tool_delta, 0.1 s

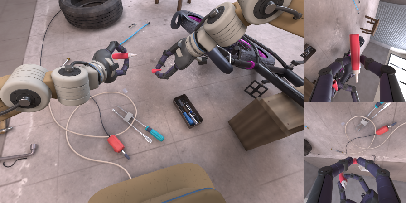R 23 375 344, -57 80 19, -6 19 -98, 6, tips 0 -12 146, 0 11 146. L -94 348 381, 32 43 85, -18 -85 50, 14, tips 0 16 145, 0 -15 146. Camera 851, 0 87 50, 100 0 0

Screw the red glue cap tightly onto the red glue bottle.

R457490475498500538494t500503499i500496498 L500500500500500500486t500486494i500521490
